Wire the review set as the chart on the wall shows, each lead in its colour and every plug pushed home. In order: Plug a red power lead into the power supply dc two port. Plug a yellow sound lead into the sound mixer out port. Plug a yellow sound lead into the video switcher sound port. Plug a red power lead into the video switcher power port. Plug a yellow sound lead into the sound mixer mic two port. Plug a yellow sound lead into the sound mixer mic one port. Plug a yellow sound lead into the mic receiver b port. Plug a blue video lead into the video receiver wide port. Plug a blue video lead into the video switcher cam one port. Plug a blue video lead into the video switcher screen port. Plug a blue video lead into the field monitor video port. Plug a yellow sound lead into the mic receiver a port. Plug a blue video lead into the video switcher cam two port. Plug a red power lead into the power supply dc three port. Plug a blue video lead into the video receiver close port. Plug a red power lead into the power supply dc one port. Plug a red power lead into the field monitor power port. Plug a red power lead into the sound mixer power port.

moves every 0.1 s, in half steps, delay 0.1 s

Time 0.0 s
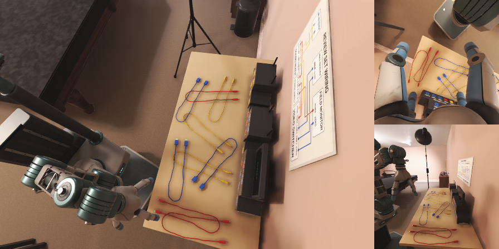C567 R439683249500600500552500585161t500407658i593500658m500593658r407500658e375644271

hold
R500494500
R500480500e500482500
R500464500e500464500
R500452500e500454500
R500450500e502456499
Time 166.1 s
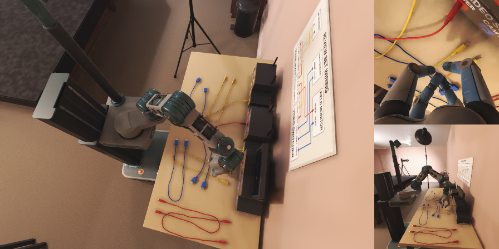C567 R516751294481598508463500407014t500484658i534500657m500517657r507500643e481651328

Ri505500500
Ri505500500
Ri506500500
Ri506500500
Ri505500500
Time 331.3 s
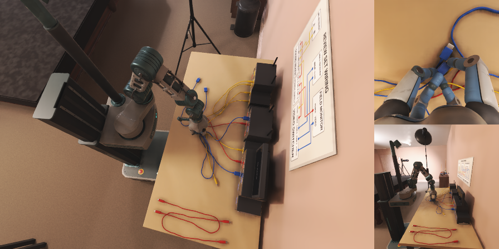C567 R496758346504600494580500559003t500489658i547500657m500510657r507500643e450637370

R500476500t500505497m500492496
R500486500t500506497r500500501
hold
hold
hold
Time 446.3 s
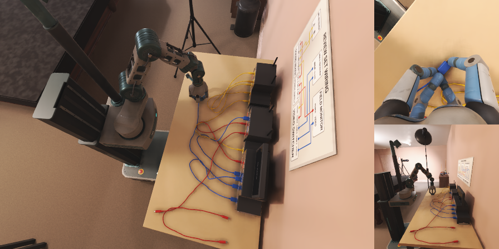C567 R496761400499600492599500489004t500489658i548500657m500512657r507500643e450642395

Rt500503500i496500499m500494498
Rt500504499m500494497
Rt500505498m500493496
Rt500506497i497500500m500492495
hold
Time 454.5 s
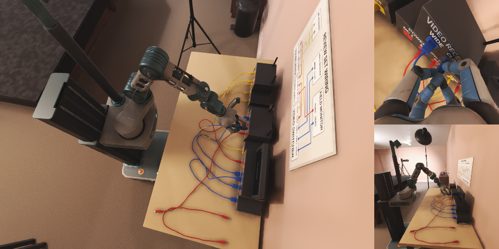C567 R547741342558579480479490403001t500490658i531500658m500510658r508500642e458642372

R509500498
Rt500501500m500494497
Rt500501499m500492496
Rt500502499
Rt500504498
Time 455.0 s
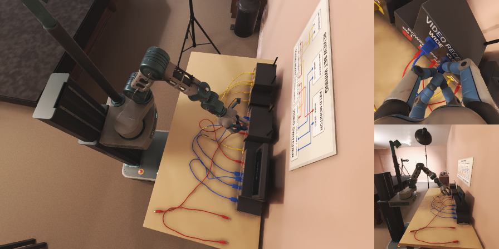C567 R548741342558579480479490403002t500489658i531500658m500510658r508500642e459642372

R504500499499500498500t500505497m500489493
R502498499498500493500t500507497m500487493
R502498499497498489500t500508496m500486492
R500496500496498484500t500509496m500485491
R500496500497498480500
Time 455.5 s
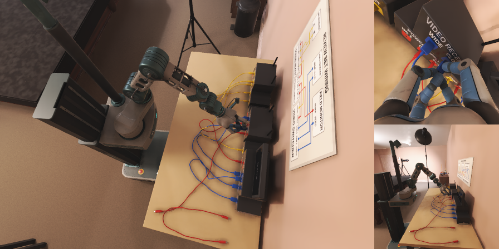C567 R548741342563575479479490403001t500490658i531500658m500510657r508500642e457642372

R500498500497498482500t500510495
R501498498498498487500
hold
R502498501499500498500
hold
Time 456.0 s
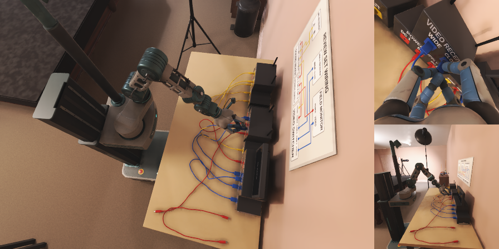C567 R548741342570568478479490403001t500490658i531500658m500510657r508500642e456643371

hold
R504498499
R509498498
R513498498
R518498497
R520498497
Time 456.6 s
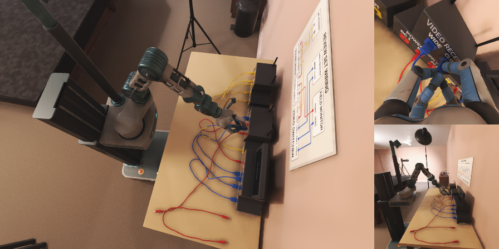C567 R548741342569569478479490403000t500490658i531500658m500510657r508500642e457643371

R524496497t500501500m500492495
R526494495m500488493
R529494494m500485491
R529494492
R531496492
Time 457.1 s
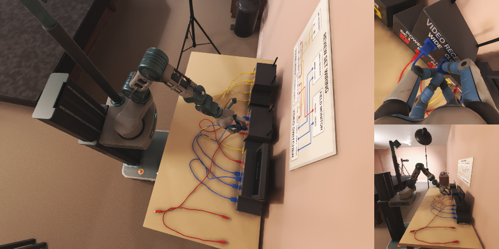C567 R548741342568570478479490403001t500490657i531500658m500510657r508500642e458643371

R533496495
R504504499500500500500
hold
hold
Rm500493497
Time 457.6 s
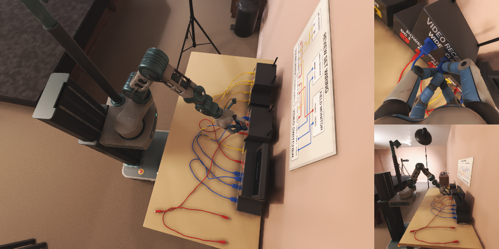C567 R548742342568570479479490403001t500489658i531500658m500509656r508500642e458643371

Rt500504498m500490496
Rt500506497m500488495
Rt500507495m500491495
R505496497502500499500m500492496
R503494497504498499500t500509495
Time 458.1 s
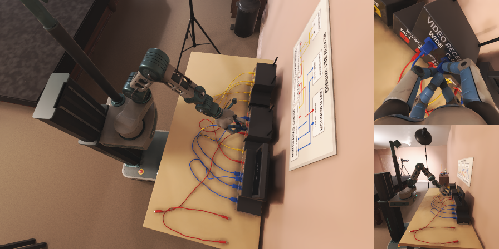C567 R548742342568570479479490403001t500489658i531500658m500509657r508500642e458643371

R501492498507496498500
R501492498509496498500t500510496
R497492497t500509497
R494494498504498499500
R494498500
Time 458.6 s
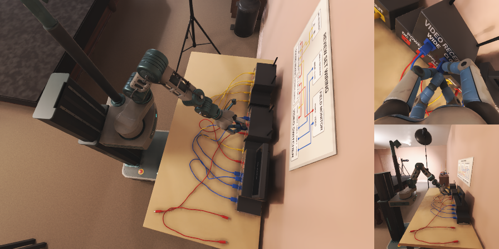C567 R548740342569570484482496402000t500491658i531500658m500510658r508500642e456642369

R496500501500500500500
hold
hold
hold
hold
hold
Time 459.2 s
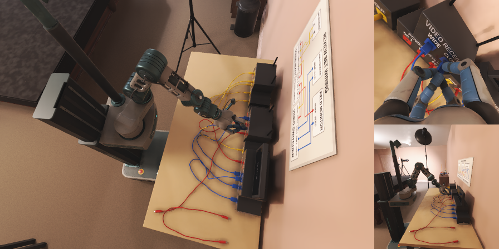C567 R547740342569570484482496402000t500491658i531500658m500510658r508500642e456642369

hold
R500502500494502505500
R501502502489504509500
R503502505487504509500
R501502502490502507500
R499500502494502505500
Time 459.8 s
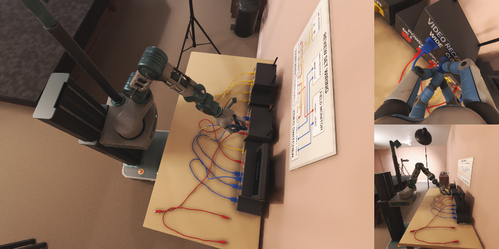C567 R547741342565573478480488403000t500491658i531500658m500510658r508500642e457642372

R499500502
hold
hold
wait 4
R502500499
hold
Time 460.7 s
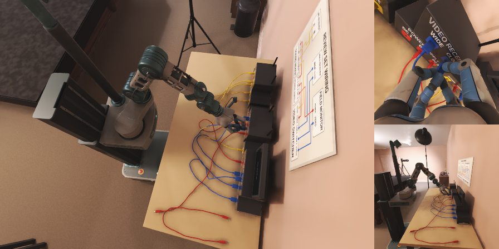C567 R547741342564573477480487403000t500491658i531500658m500510658r508500642e457642373

R504500499
R504498499
R504498499
R505500497
R507500498
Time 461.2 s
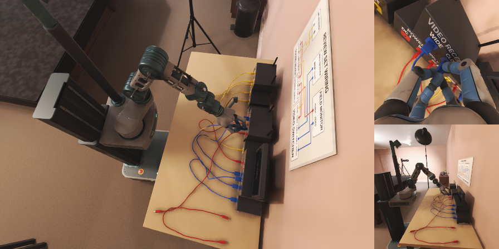C567 R548741342564573477480487403000t500491658i531500658m500510658r508500642e458642373

hold
hold
hold
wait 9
R504500499497498495500t500500499m500494496
R504500499496498491500t500499499m500492495
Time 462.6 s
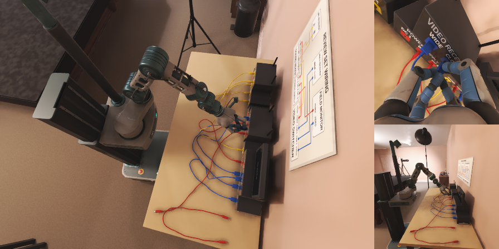C567 R548741342564573476480486403001t500490658i531500658m500510658r508500642e458642373

R504500499497498489500t500499498m500490494
R504498499497498489500t500501498m500487493
Rt500504498m500485492
Rt500506498m500485491
hold
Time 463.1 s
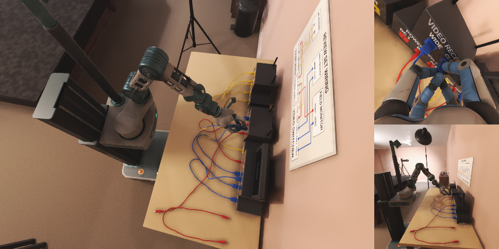C567 R548741342569568476480486403001t500488658i531500658m500508656r509500641e457643372

hold
Rt500503500m500496497
R511500499t500505500m500493496
R513500498t500507499m500490494
R518498495t500507498m500486492
R523496494t500507497
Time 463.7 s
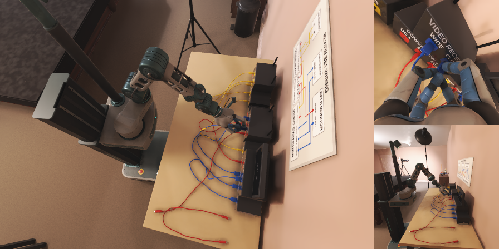C567 R549741342569568476480486403000t500491659i531500658m500510657r508500642e458643372

R523494494t500506495
R524492495
R521498494
R521496494
R522498496
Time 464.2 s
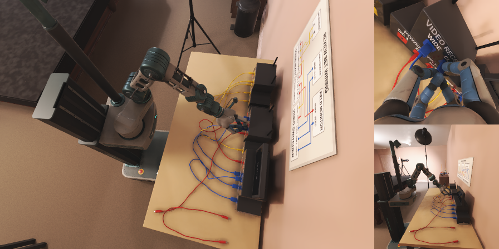C567 R550741342568569476480486403000t500490657i531500658m500509656r509500641e459644372

R524498497t500501501m500496499
R523498498m500493498
R525496499t500502501m500490496
Rt500502500m500489495
R526496497t500502499m500487493
Rt500502498m500486492
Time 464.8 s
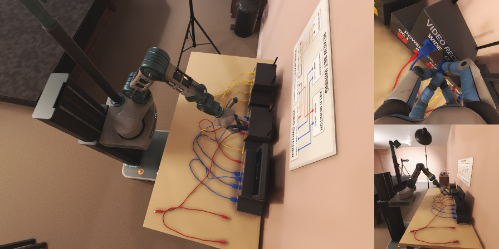C567 R550741342568569476480486403000t500490658i531500658m500509656r508500641e459644372

hold
R523496498
R514496502
R503496503
R501496502
R503498505t500501500m500496498
Rt500502500m500493497
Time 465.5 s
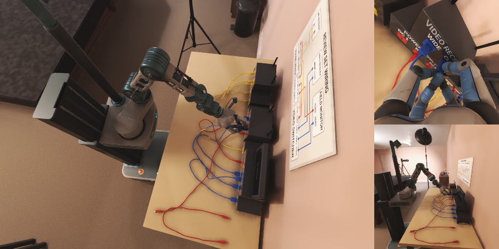C567 R550741342569568476480486403000t500489658i531500658m500509656r509500641e459643372

Rt500504499m500490495
Rt500493499m500507500
Rt500491499
Rt500491499m500507500
R501500498t500488500m500507500
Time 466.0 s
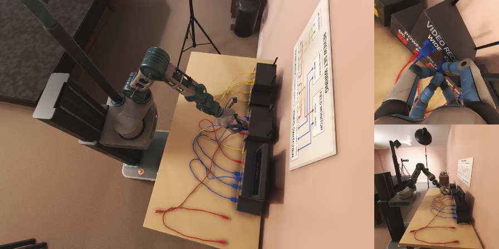C567 R550741342569568476480486403012t500483657i531500658m500514656r508500642e458643372

Rt500494501m500507500
Rt500498501m500507500
R500500500
Rt500502500m500502501
Rm500500501
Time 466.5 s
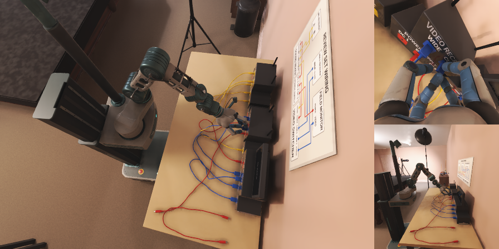C567 R550741342570568476480486403027t500477658i531500658m500523657r507500642e458643372

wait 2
R496498501
R491496502
R480488503
R470480502
R456474493504500501500
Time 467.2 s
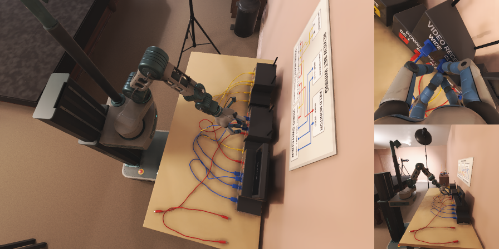C567 R547739343570568476480486403026t500477658i531500658m500523657r507500643e455641373

R445472480509498505500
R436476456516496511500
R432482434518496516500
R431492413520498518500
R433500399517498522500
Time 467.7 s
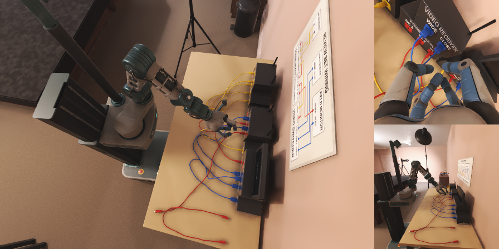C567 R531733333564575485483495402026t500477658i531500658m500523657r507500643e444635367

R439506388514500525500e506504443
R447508382511502528500
R452510380508504529500
R461510376506506529500
R468512374504506528500
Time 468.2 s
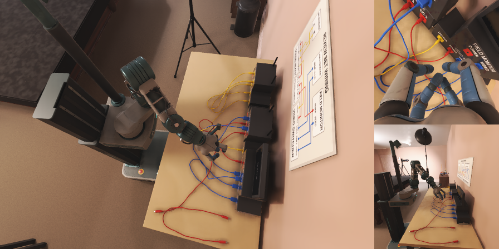C567 R516736304545589492481500402026t500477658i531500658m500523657r507500643e449637350

R476514374504504528500
R487518371507506527500
R496520372505506526500
R506524373505506524500e555556395
R515526375504504522500e559568390
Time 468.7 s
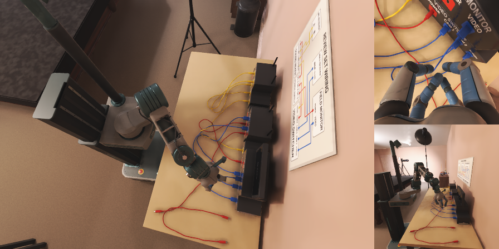C567 R511740270521598495477500403026t500477658i531500658m500523657r507500643e463647324

R525532378504504522500
R533534380503506520500
R535532396502506515500
R531528413500504513500
R524520438500502508500
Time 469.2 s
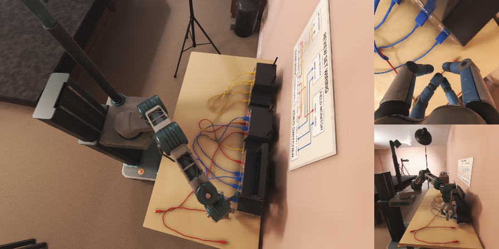C567 R518748241503600500472501404026t500477658i531500658m500523657r507500643e477666296

R518514459501502504500
R510506480
R504502493498500499500
hold
hold
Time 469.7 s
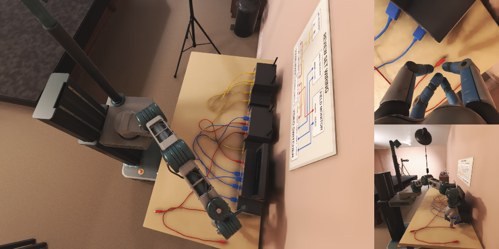C567 R521751233499600500471500404026t500477658i531500658m500523657r507500643e479671290

Rt500507500i509500500m500493500
hold
Ri509500500
Ri508500500
hold
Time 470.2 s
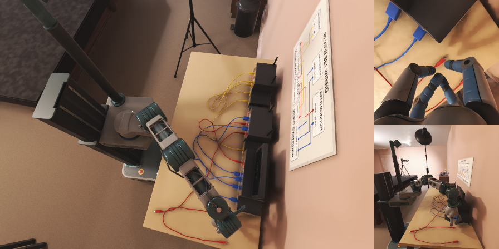C567 R521751233500600500471500404013t500484658i540500658m500516658r507500643e479671290

hold
hold
hold
hold
R498514501
R495528503500502500500
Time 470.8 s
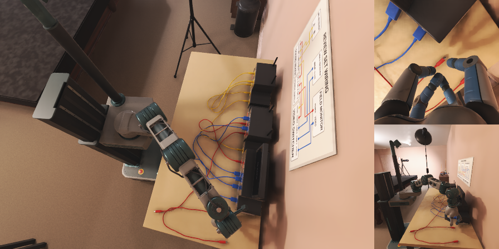C567 R521752233500600500471500404012t500484658i545500658m500516657r507500643e479671290

R494536505
R497534503
R498528501
R499520502
R500514500
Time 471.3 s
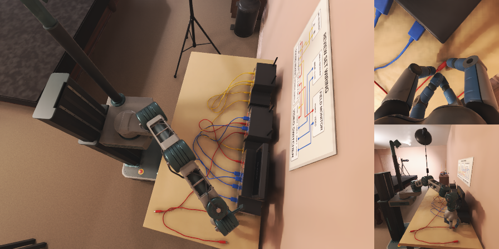C567 R520760234500600500471500404012t500484658i545500658m500516657r507500643e480674290

R502510501
R502508499
R502506501
R500504500i501500499
hold
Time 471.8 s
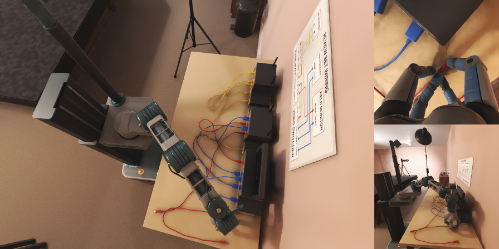C567 R520762234500600500471500404012t500484658i545500658m500516657r507500643e480675290

hold
hold
hold
Rt500506500i499500501m500496500
Ri498500501
Ri497500501m500495499
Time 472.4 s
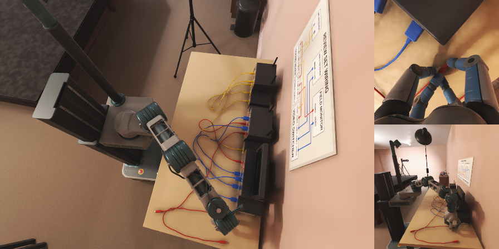C567 R520762234500600500471500404006t500489658i546500657m500513658r507500643e480675290

Ri497500501m500494497
Rt500502499m500493497
Rt500503498m500493497
Rt500504497m500493497
Rt500505496i498500499m500492496
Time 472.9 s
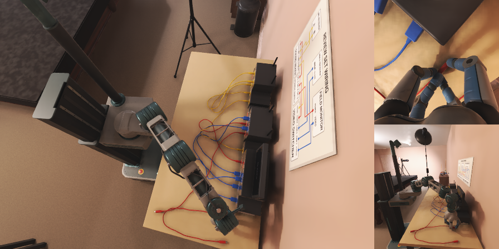C567 R520761234500600500471500404003t500489658i545500658m500511657r507500643e480675290

Rt500506496i500500499
Rt500507497i501500499m500492496
hold
hold
R500496500t500501500i499500500m500493497
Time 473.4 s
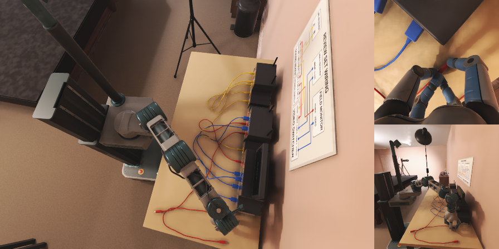C567 R520762234500600500471500404002t500490657i546500657m500511657r507500642e480675290

R500490500m500492496
R500476500t500502500i498500501
R500466500t500504499i499500501
R500466500t500506498m500492496
R500474500t500507497
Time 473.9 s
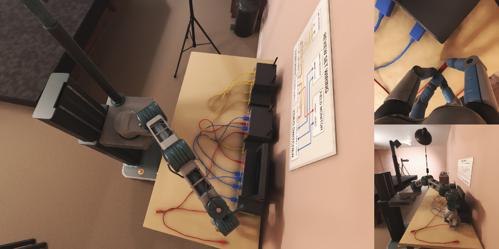C567 R520756234500600500471500404002t500490659i545500658m500511657r507500642e479672290

R500486500
hold
hold
hold
hold
Rt500501498i495500500
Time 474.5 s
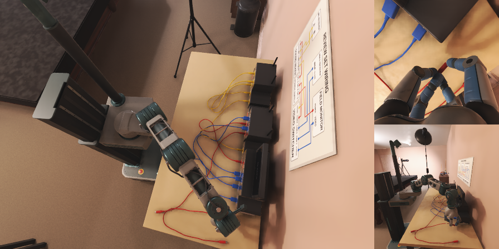C567 R520754234500600500471500404002t500490659i545500658m500511657r507500642e479671290

Rt500500498
Rt500500498i495500500
Rt500503497i494500500m500492496
Rt500506497i494500500
Rt500508498i494500500
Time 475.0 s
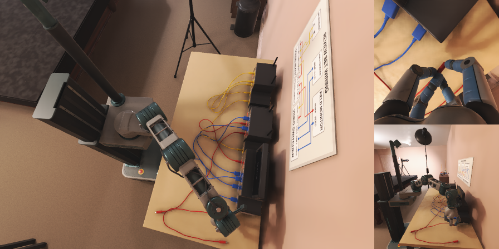C567 R520754234500600500471500404003t500488657i537500658m500510657r508500642e479671290

hold
hold
Rt500501499i496500499m500493496
Rt500502499m500492496
Rt500502498
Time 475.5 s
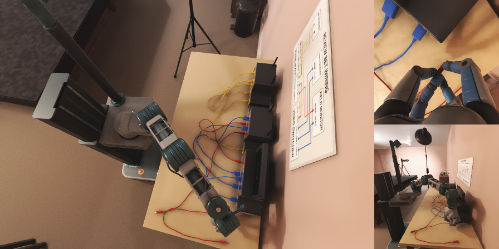C567 R520754234500600500471500404003t500489658i532500658m500510657r508500642e479671290

Rt500504498
R498498501t500506497m500492496
R491496504501498498500t500507497i498500500e491496508
R479494508500496494500e480488517
R462490516497492489500e467468528
